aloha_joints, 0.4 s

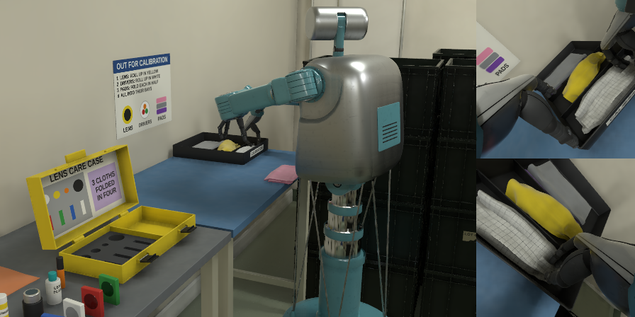R joints 68 21 -55 47 54 -75 3, 609 -241 858, -38 -11 -92, 88 25 -40, 18, tips 15 31 124, 21 63 125, 4 64 125. L joints 78 8 -84 82 36 -78 82, 565 -31 934, 0 -10 -99, -100 -7 0, 96, tips 16 10 124, 21 -101 126, 4 -104 126. Torso joints 326. Base. Camera -919 1759 1462, 61 -75 -26, -77 -63 1
[1.357, 0.141, -1.459, 1.423, 0.630, -1.355, 1.428, 1.00, 0.016, 0.010, 0.124, 0.021, -0.101, 0.126, 0.004, -0.104, 0.126, 1.194, 0.360, -0.958, 0.815, 0.942, -1.305, 0.046, 0.19, 0.015, 0.031, 0.124, 0.021, 0.063, 0.125, 0.004, 0.064, 0.125, 0.326, 0.000, 0.000, 0.000]

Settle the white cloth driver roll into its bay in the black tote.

[1.357, 0.141, -1.459, 1.423, 0.630, -1.355, 1.428, 1.00, 0.016, 0.010, 0.124, 0.021, -0.104, 0.125, 0.004, -0.105, 0.126, 1.159, 0.402, -0.949, 0.900, 0.937, -1.289, 0.076, 0.06, 0.015, 0.039, 0.122, 0.021, 0.057, 0.124, 0.004, 0.061, 0.125, 0.326, 0.000, 0.000, 0.000]
